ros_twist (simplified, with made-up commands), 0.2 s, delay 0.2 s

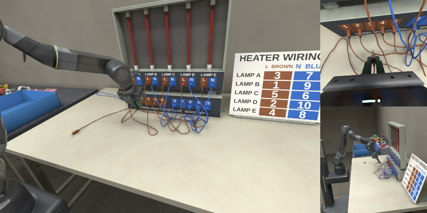R 570 -270 94, 45 0 -90, -1 -100 0, 12. Base. Camera -26 -640 430, 82 35 -45, 35 -93 -9

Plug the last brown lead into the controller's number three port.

twist: {linear: {x: 0.006, y: 0.000, z: 0.000}, angular: {x: 0.00, y: 0.00, z: 0.00}}
gripper: {position: 0.000}
cmd_vel: {linear: {x: 0.000, y: 0.000}, angular: {z: 0.00}}
